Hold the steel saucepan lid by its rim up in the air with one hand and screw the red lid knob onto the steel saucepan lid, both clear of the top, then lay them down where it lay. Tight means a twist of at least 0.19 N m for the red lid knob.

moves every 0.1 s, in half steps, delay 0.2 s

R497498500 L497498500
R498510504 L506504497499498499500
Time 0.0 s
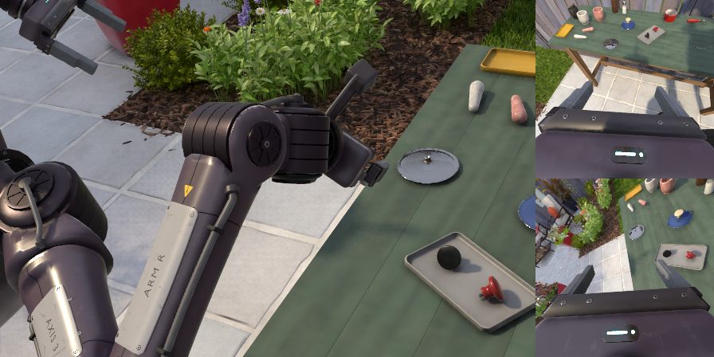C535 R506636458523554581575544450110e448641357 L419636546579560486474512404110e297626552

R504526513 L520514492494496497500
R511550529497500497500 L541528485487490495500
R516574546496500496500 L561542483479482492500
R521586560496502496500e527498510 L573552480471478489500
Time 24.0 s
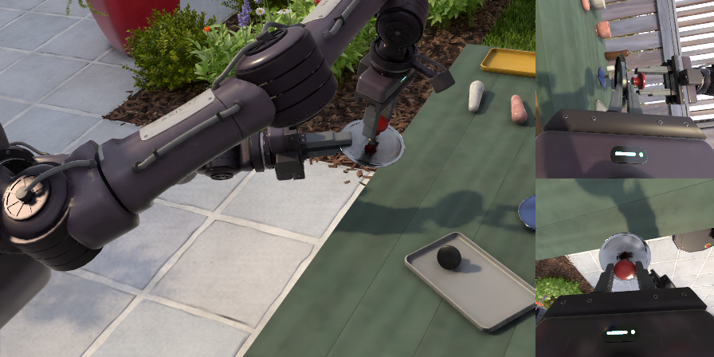C535 R522674525480595523424500435037e491605446 L512681527600498497498403477007e366677523

R496500498478604526500e494498511
R497498500478606526500e495500513
R494498500480606525500
R496498498480606525500e500506508
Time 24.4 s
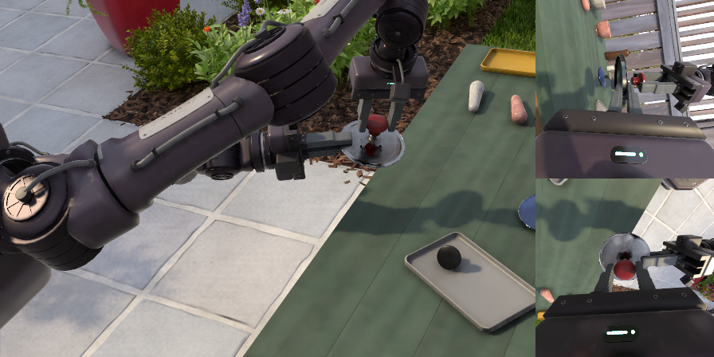C535 R522674525480595523403478510037e491605447 L512681527600498497498403477007e367677523

R497498497480604525500e496496510
R497496500480604525500
R497498500480606525500e501514513
R497500500481598524510
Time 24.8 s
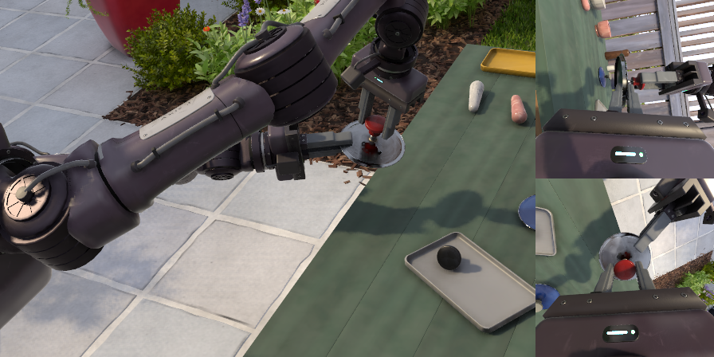C535 R522674525481595523455470584037e491605447 L512681527600498497498403477007e367677523

R499498499488562514509
R497498497
hold
R496498498500500500500
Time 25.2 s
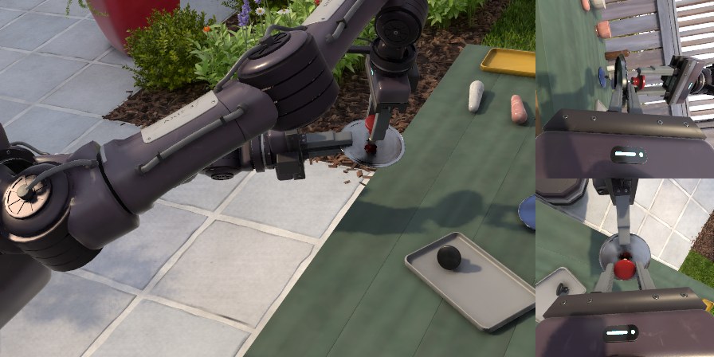C535 R522674525481595523502477597037e491607447 L512681527600498497498403477007e367677523

R496498498
hold
hold
hold
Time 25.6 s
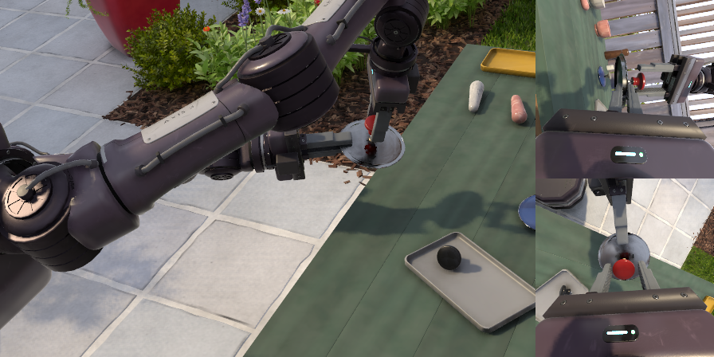C535 R522674525480595523502477597046e491607448 L512681527600498497498403477007e366677523

hold
hold
R496498496
R496496496
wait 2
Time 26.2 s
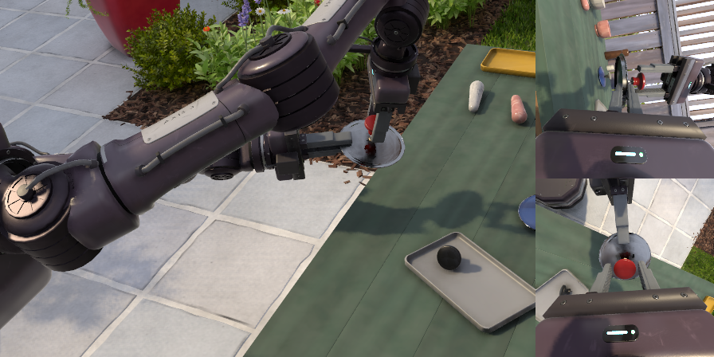C535 R522674524480595523502477597046e491607447 L512681527600498497498403477007e366677523

hold
R496498498510454487500
R496498498520408478500e494486506
R496498496522392474500
R494498497522390474500
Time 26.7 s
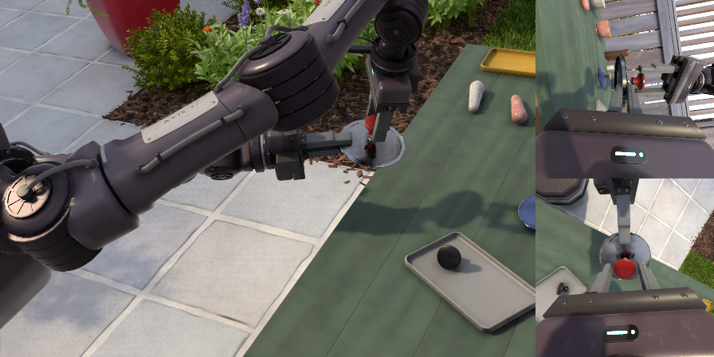C535 R522674525481595523478472593046e491606447 L512681527600498497498403477007e366677523

R496500498522392474500
R497500500522392474500e489480505
R496498498523392472500e493486507
R496496498523392472500
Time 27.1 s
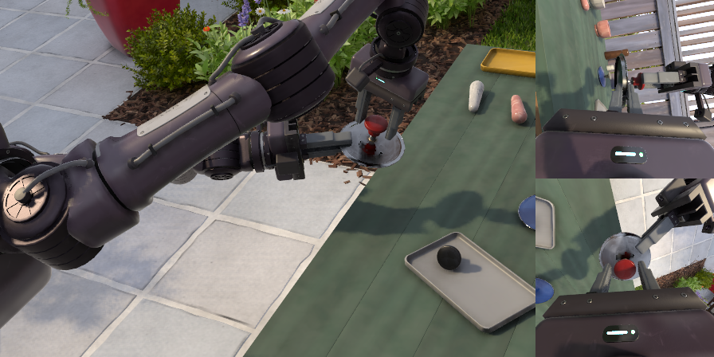C535 R522674524480595523413472540046e490601446 L512681527600498497498403477007e366677523

R496498498522392474500e498506510
R496498498522390474500
R496500498522392474500e498504510
R496498498523392472500e501506507
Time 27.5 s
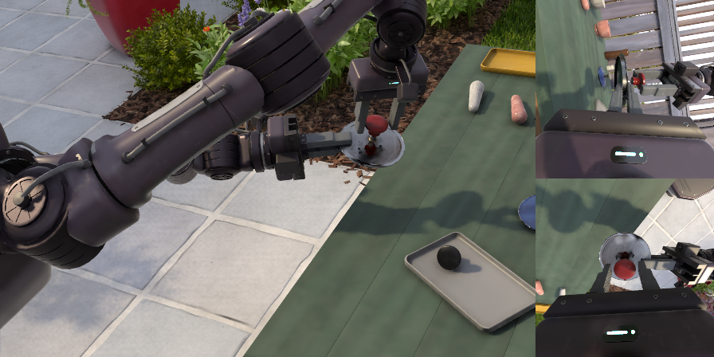C535 R522674524480595523410492458046e489601446 L512681527600498497498403477007e366677523

R496500496523392472500e503508506
R496498498523392472500
R496498498522390474500e497502514
R496496498520390472500e498508516
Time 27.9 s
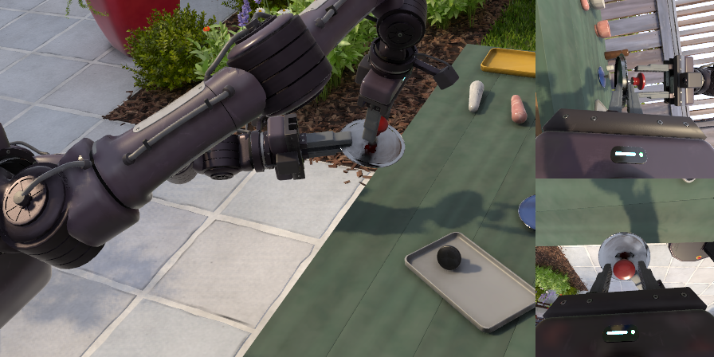C535 R522675524480595524481520404046e490600445 L512681527600498497498403477007e366677523

R496498498523392472500
R497498500523392472500e498502507
R497496497522390474500e498506513
R496498498522390474500e500508514
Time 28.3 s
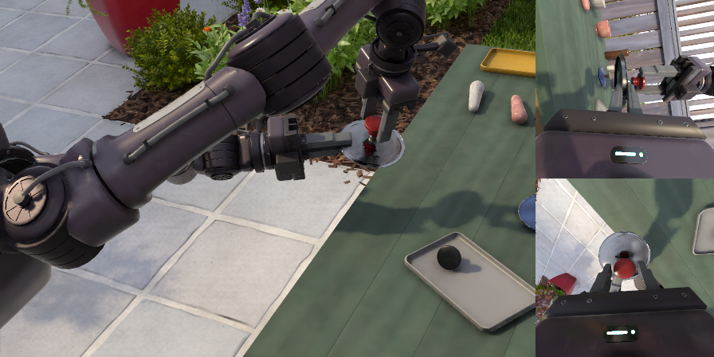C535 R522674525481595524553531421046e489601445 L512681527600498497498403477007e366677523

R494498500523392472500
R497500497522392474500e497502508
R497498497522390474500e497506514
R496498498522392474500e498508513
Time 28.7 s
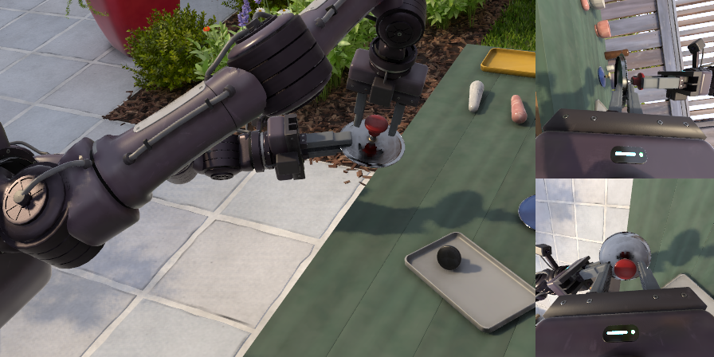C535 R522674525481595524597522492046e490601445 L512681527600498497498403477007e366677523

R496496498522392474500
R496498498520398475488
R496498498513436485500
R496498498506478494500
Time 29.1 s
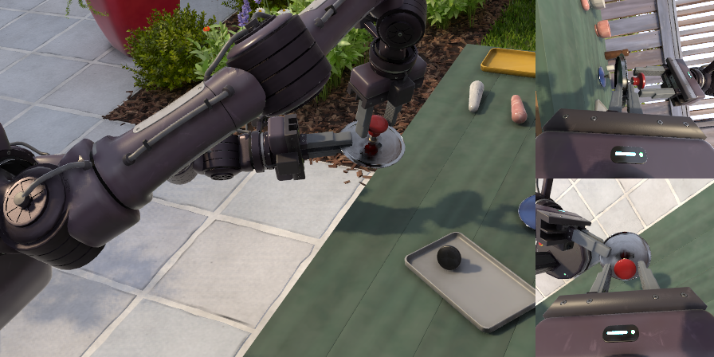C535 R522674525480595523573498569046e489599446 L512681527600498497498403477007e366677524

hold
hold
hold
R496498498499508501500
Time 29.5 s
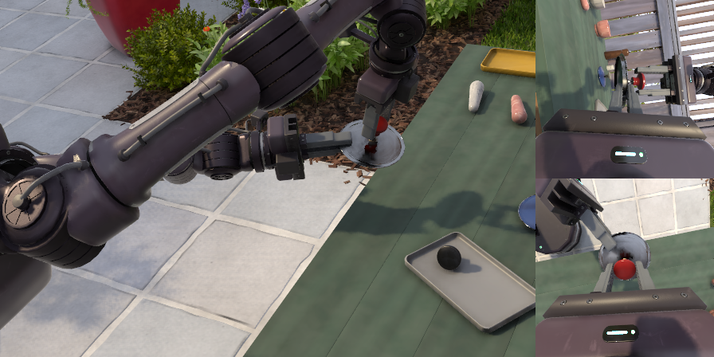C535 R522674525480595524558492581037e489599445 L512681527600498497498403477007e366677524

R496498498490548513500
R497498497481588521500
R497498497478606526500
R497498497478610526500
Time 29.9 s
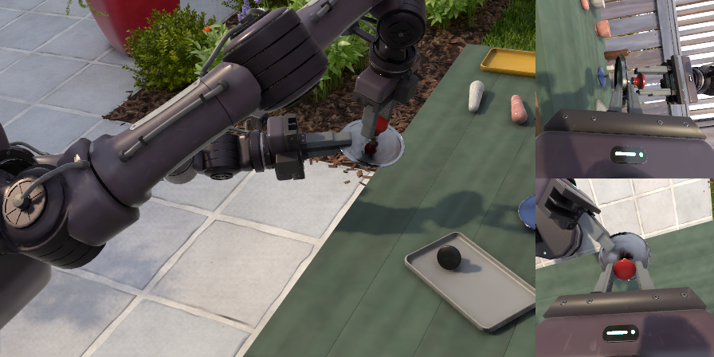C535 R522674525480595523577500564037e489601446 L512681527600498497498403477007e366677524

R496498498478610526500
R496498498478610526500
R496498498478610526500e501508513
R496498498477610528500e495498513
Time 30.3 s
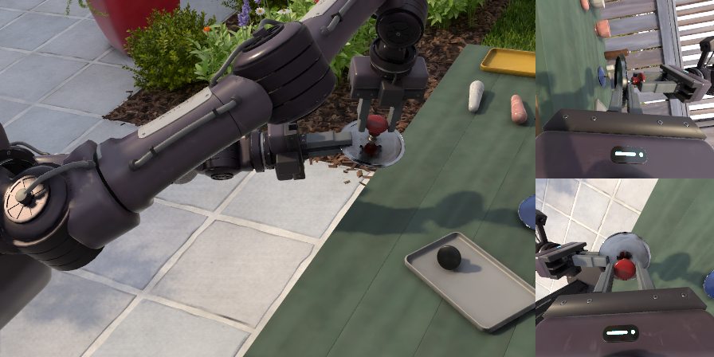C535 R522674525480595524596523486037e491606446 L512681527600498497497403477007e366677524

R496496498478610526500e497498508
R496498498477610525500e497500511
R496498498475610526500
R496498498477612528500e497502511
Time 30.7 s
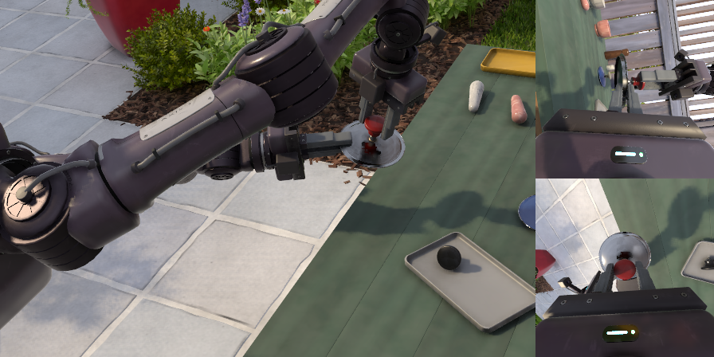C535 R522674525480595524537530412037e491605446 L512681527600498497497403477007e366677523

R494500497478612526500e497494506
R496498496477610525500
R494498497477610528500e497504514
R496498498477610528500e494496514
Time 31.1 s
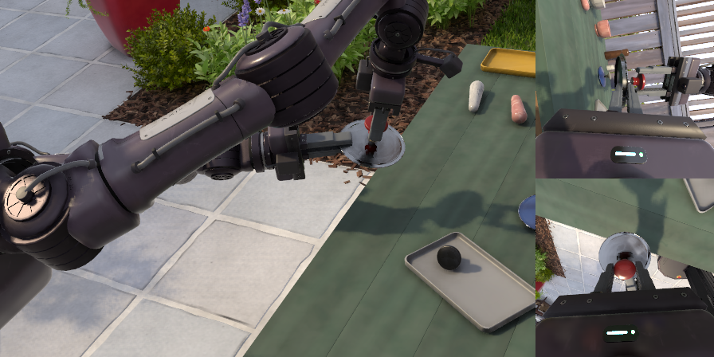C535 R522675525481595524462515409037e491605446 L512681527600498497497403477007e366677524

R496498498477610528500
R494498497477610528500e497504514
R496498496477610528500e496498510
R496496498478610526500e497500511
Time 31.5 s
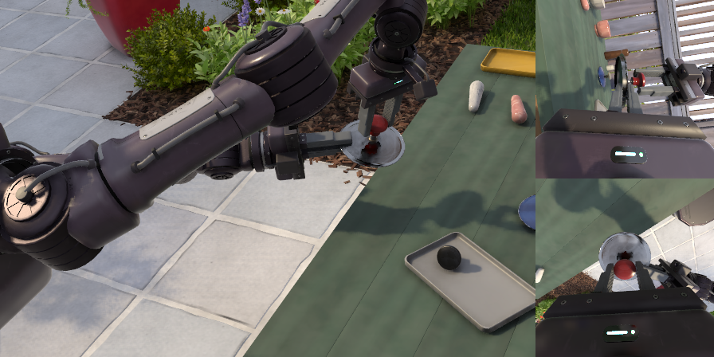C535 R522675525481595523406489467037e491605446 L512681527600498497498403477007e366677524

R496498498478610526500e498504513
R496498498478610526500e497502511
R496498498478610526500e498502513
R496498498478610526500e498504513
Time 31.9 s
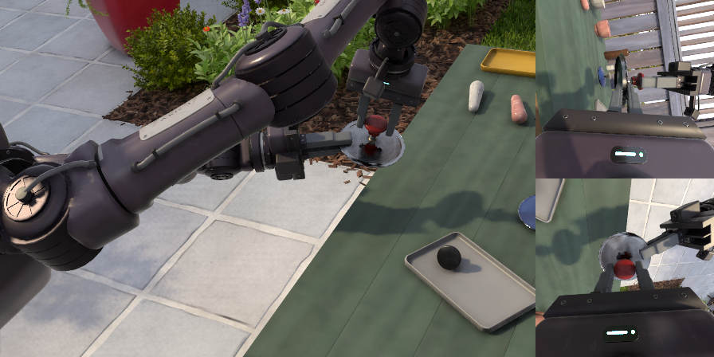C535 R522675525481595523418471550037e491605446 L512681527600498497498403477007e367677523

R496498498478610526500
R496498498480602525510
R497498497487564515509
hold
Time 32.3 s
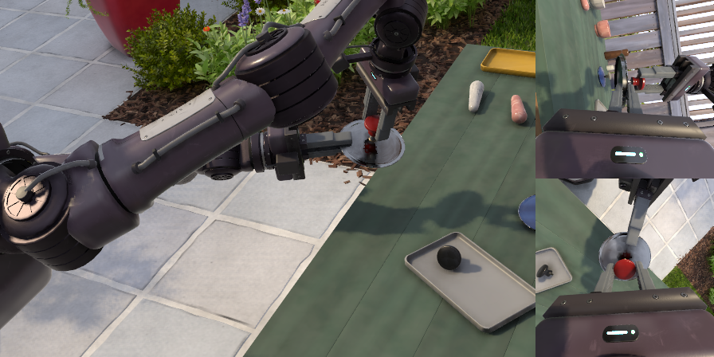C535 R522675525481595523498476597037e491607447 L512681527600498497498403477007e366677523

R494498497500504500500
hold
hold
hold
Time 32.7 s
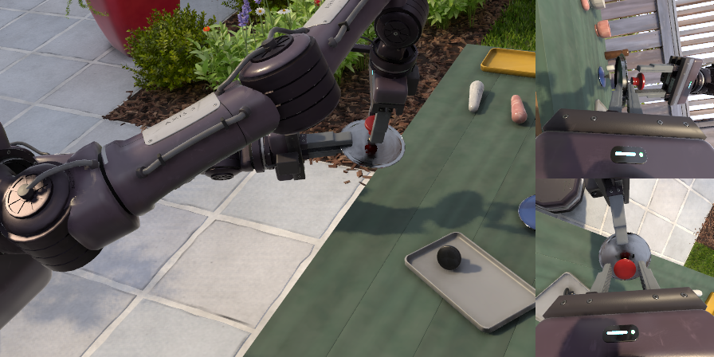C535 R522675525481595523508478597046e492608446 L512681527600498497498403477007e366677523

hold
R496498498509456489500e494490511
R496498498517412481500
R496496498520398475500
R497498497522398474500
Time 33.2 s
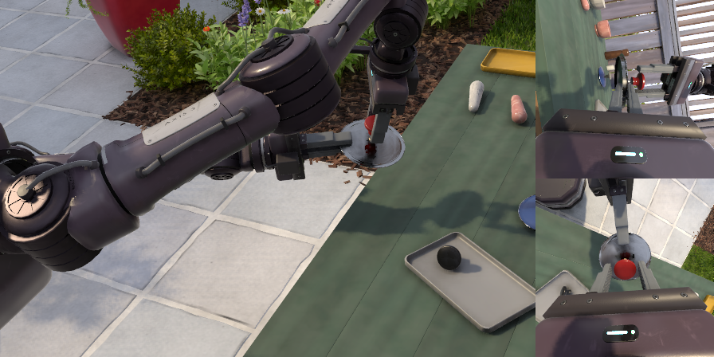C535 R522675525480595523475472593046e491606447 L512681527600498497498403477007e366677523

R497498497520398475500e491484505
R497498497520398475500
R496496498520398475500
R496498498520398475500
